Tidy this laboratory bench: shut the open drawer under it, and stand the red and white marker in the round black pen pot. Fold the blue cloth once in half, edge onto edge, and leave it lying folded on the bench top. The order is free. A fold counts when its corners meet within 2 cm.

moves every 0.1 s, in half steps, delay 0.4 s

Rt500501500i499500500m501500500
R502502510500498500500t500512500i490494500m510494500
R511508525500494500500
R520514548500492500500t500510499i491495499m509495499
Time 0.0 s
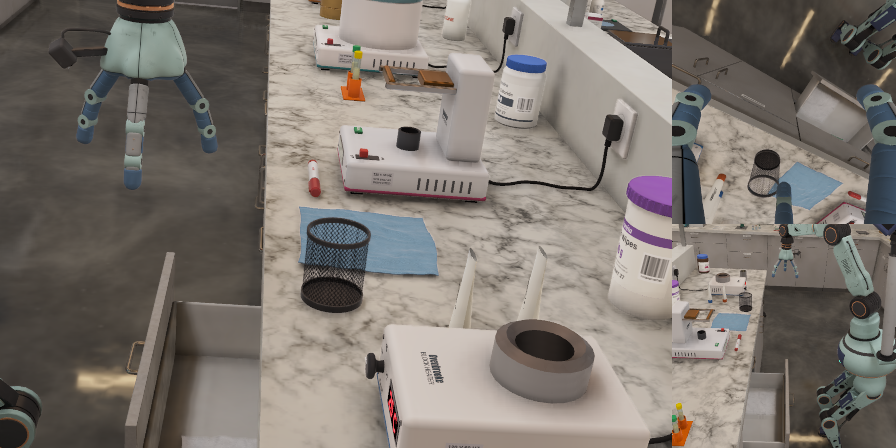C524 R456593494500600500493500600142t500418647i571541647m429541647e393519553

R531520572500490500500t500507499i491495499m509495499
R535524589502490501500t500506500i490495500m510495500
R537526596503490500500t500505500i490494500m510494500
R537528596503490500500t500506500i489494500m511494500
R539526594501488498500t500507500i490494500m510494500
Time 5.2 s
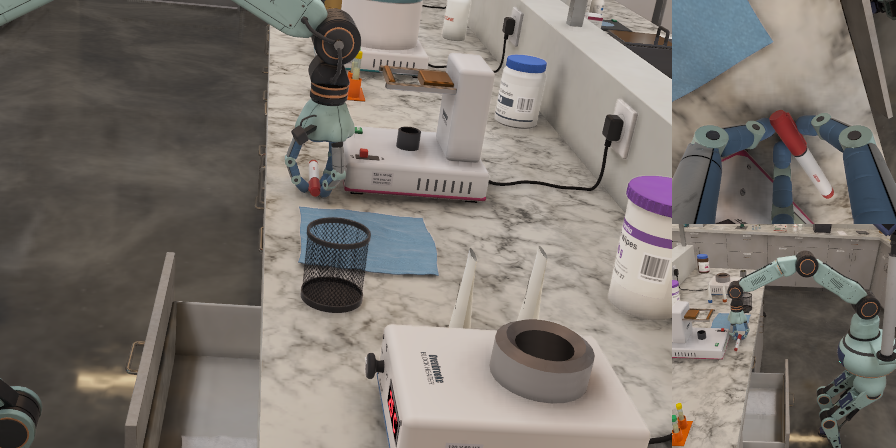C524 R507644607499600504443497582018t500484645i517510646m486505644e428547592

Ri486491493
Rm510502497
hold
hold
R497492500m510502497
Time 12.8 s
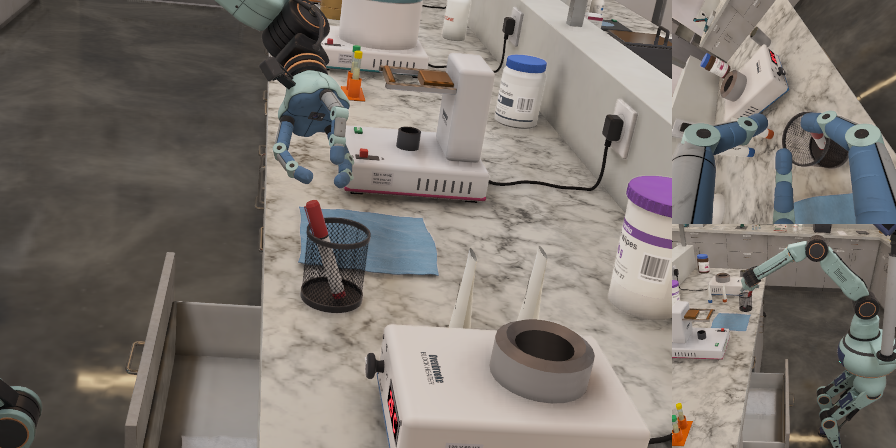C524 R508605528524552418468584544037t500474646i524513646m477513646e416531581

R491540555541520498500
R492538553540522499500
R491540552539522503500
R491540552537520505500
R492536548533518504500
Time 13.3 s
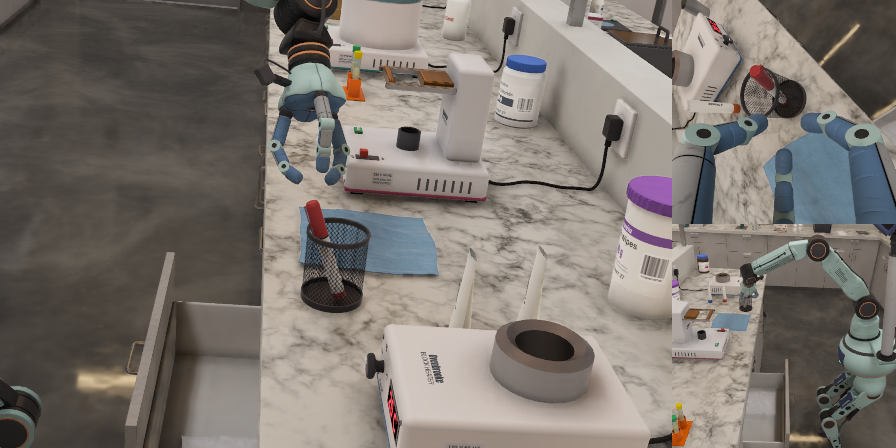C524 R505614545514577438479564574037t500474646i524513646m477513646e416531582

R495528537527518502500
R496518523517512501500
R498506509507506501500
hold
hold
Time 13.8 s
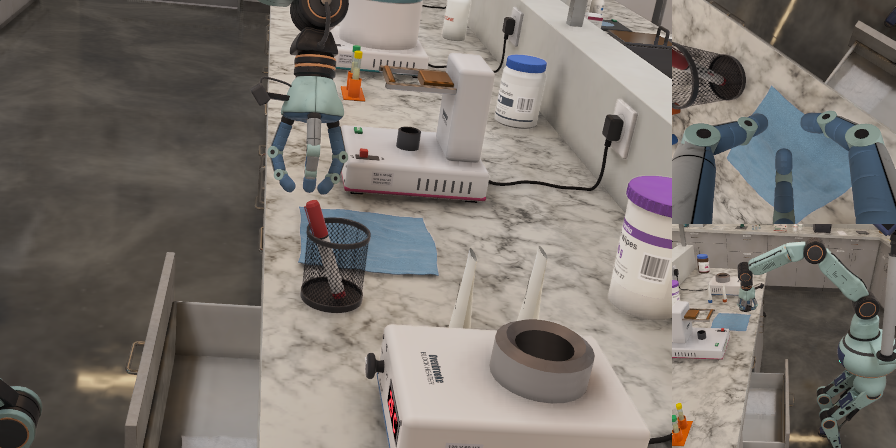C524 R503624558503593463494537593037t500474646i524513646m477513646e419535582

hold
R507512501500498500500t500502500i498499500m502499500
R516526503t500505499i493496498m507496498
R523548504t500502499i498499499m502499499
R527562505500498500500t500505499i493496498m506496498
R520560504t500501500i499500500m501500500
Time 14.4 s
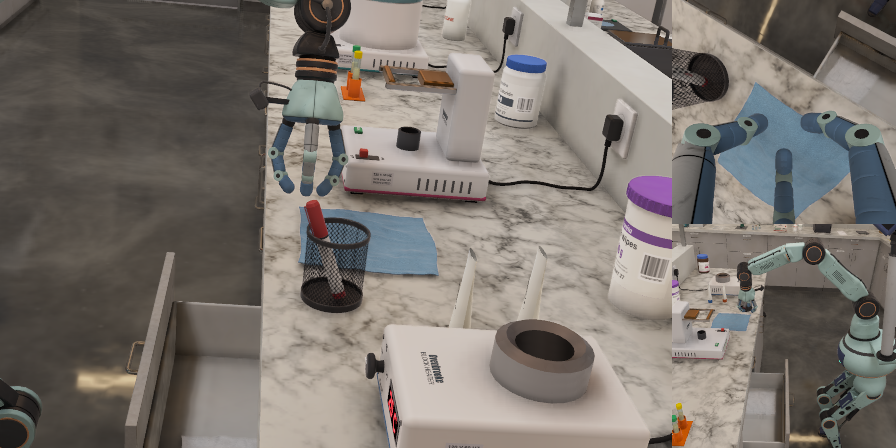C524 R503625559501594466496534594037t500474646i524513646m477513646e420536581

R512550502t500504499i495497498m505497498
R504536501t500497501i503502502m497502502
R500524500i504502502
R498512499
R500504500m497502501
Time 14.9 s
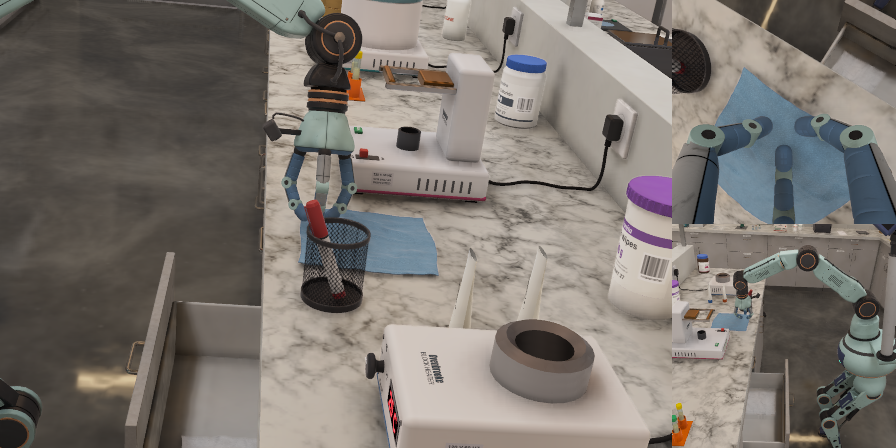C524 R508639560501594466495534594025t500479645i517510645m483510645e427545582

Ri503502501
Ri504503502m496503502
Rt500504501i499500502m501500502
R497506500t500504500i498499501m502499501
R494506501t500505500i497499501m503499501
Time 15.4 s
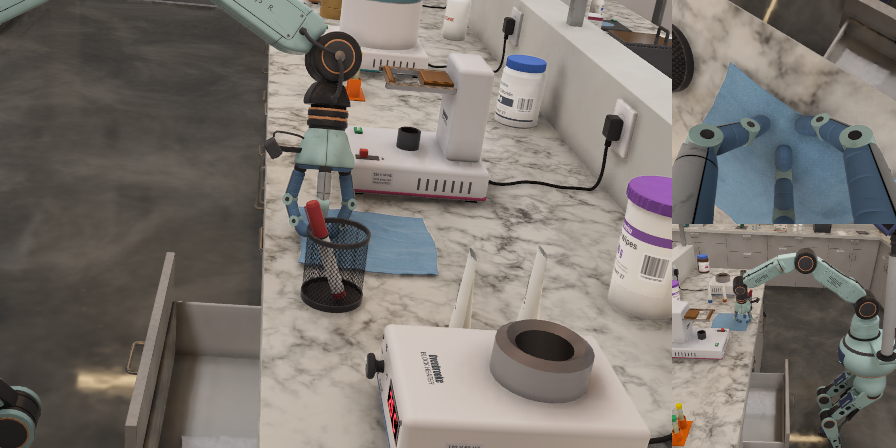C524 R508643561502594466495534594028t500476646i518510645m482510645e428547582

R493508502t500506500i496499501m504499501
R493506502i497499501m504500501
R493508502t500505500i497499501m504500501
R493508502t500506500i496499501m504499501
R493506502m504500501
R493506502t500506500i497500501m504500501
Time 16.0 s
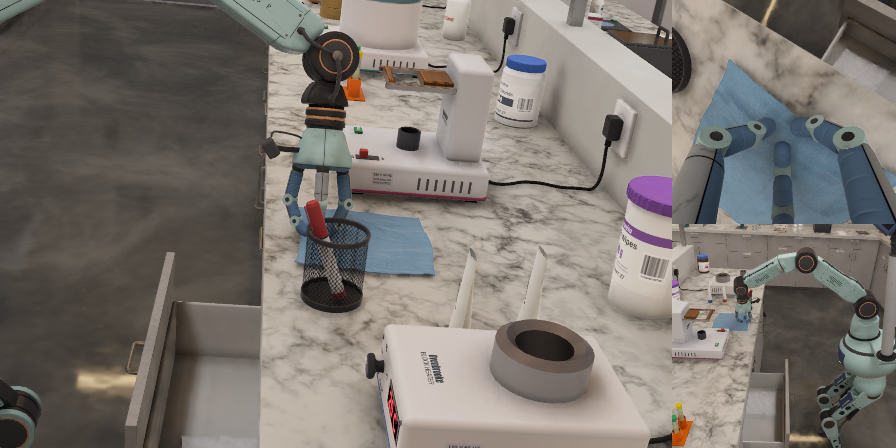C524 R507643561502594466495534594015t500484647i513506646m486506646e427546582

R493506502t500506500i496499501m505500501
R493506502t500506500m505500501
R494508501t500507499i496499500m506500500
R496508499t500507499i495499500m507500500
Rt500507498i494498500m503502499
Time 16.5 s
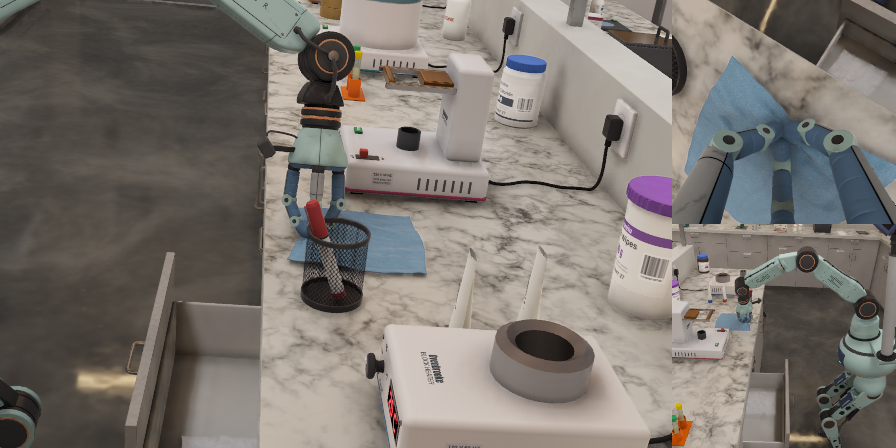C524 R506643562502594466495534594001t500491648i507503646m491502646e427544582

R498508499
R498498499t500509496i493498497m510499496
R501486498t500513493i490495493m515495493
R504472498t500515492i486492490m518493491
R503460500
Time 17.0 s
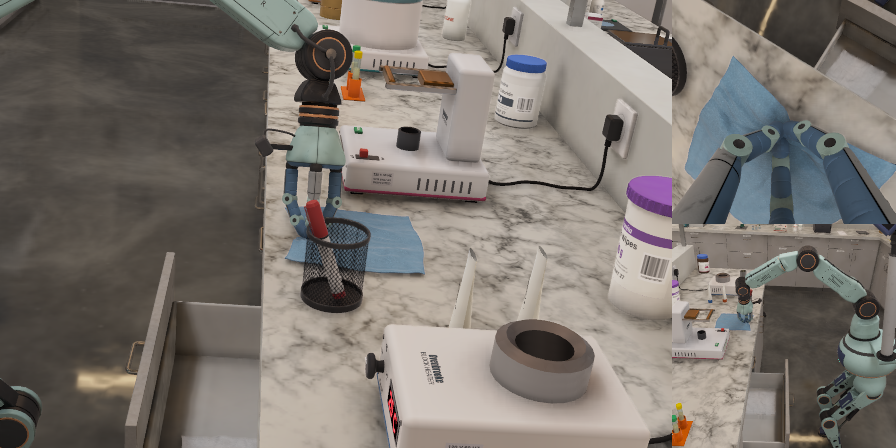C524 R505643562502594466495534594000t500493650i505502648m490502648e426544583

R507458501
R513460500
R520462501m516491490
R520466501t500501498i498498499m503499498
R519474502
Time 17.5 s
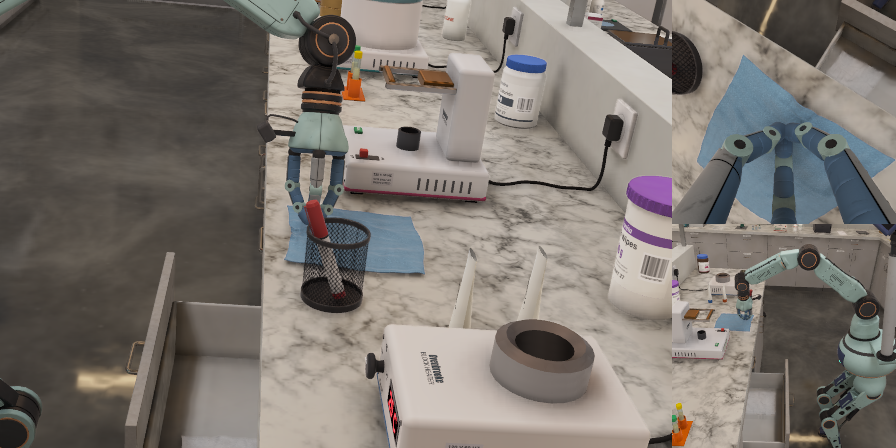C524 R506636562502594466495534594000t500495649i505505648m493503648e425542582

R516480500
R510490500t500504498i496497498m506498498
Rt500505497i495496497m507497497
R500500500
Rt500505498m506498497
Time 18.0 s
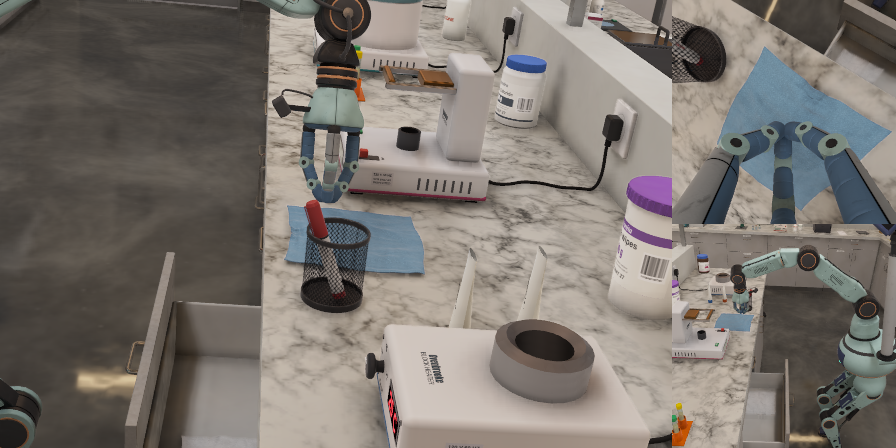C524 R511627562502594466495534594000t500493648i506504648m492503648e426543582

Rt500505498m507497497
hold
Rm506498497
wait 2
Rt500504497i496497497m505498497
hold
Rt500505497i495497497m506498497
Rt500506497i493496496m508497496
hold
R497504500t500501499i498499498m503500498
R493508496t500489499i509505499m492506499
R487514494t500481499i516510499m485511499
R481520492t500482499i516509500m484510500
R478526492500502497500t500490500
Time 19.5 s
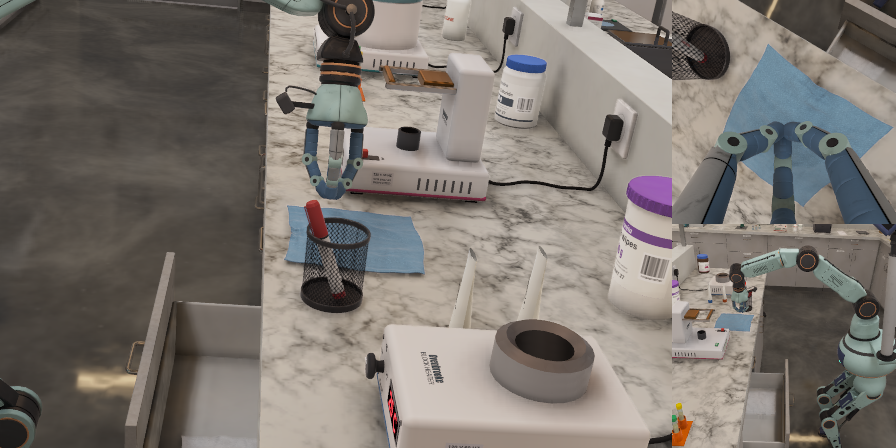C524 R511627562502594466495534594000t500492648i506504647m493503648e426544582

R478530492t500497500m495502500
R485532496
R494530498
R497528500
R500524500
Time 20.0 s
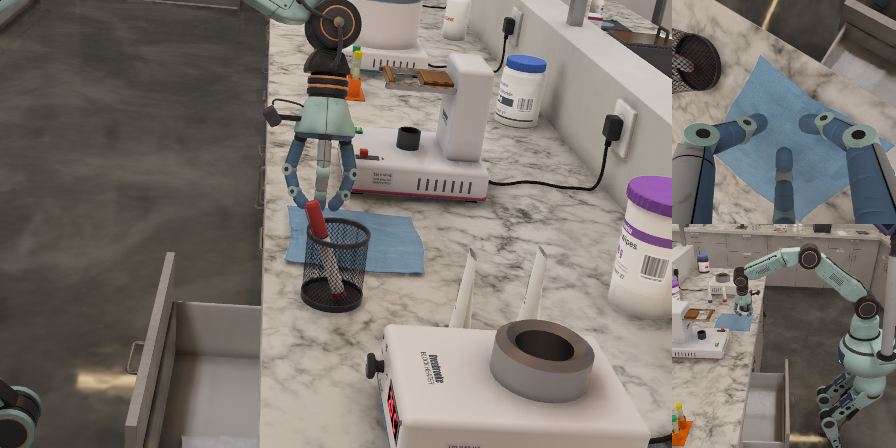C524 R506633560503594466496534594037t500473647i523513647m477513647e424540582

R500520500
R500516500
R500514500
R500514500
R500512500
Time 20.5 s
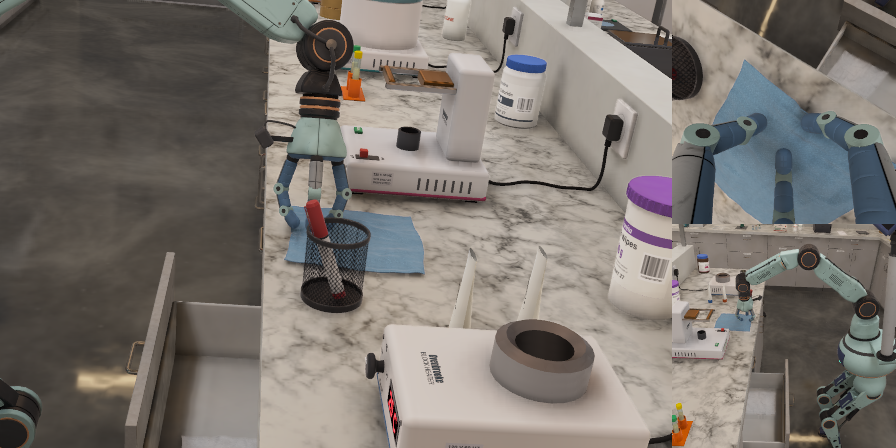C524 R505640560503594466496534594038t500473647i523514647m476513647e425542582

R500510500
Rm500501500
hold
hold
R498508499t500505500i497500501m504500501
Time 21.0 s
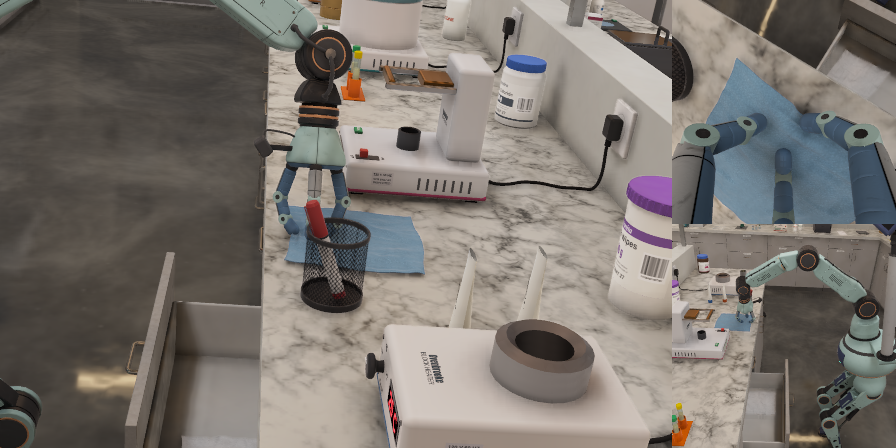C524 R505643560503594466496534594037t500473647i523512646m477512646e426543582

R497508500m504499501
R497508503t500505500i497500501
R497508503t500505500i496500501m504499500
R496508502t500505500i496500501m505499500
R496508502t500505500i496500501
R497508503t500505500i496500501m504500501
Rt500505500i496500501m504500501
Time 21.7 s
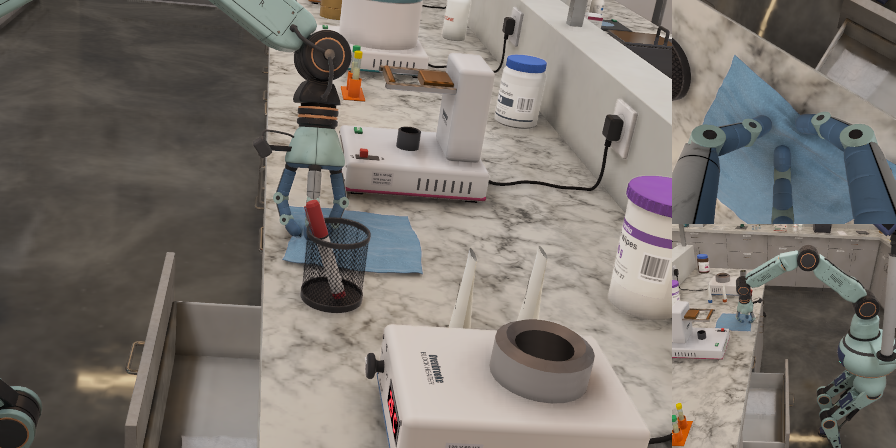C524 R505643561503594466496534594026t500479647i519509646m480509646e426543582

R497508503t500505500i496500501m504500501
Rt500505500i496500501m504500501
R496508502t500505500i496500501m504500501
Rt500505500i496500501m504500501
R499508502t500505500i496500501m504500501
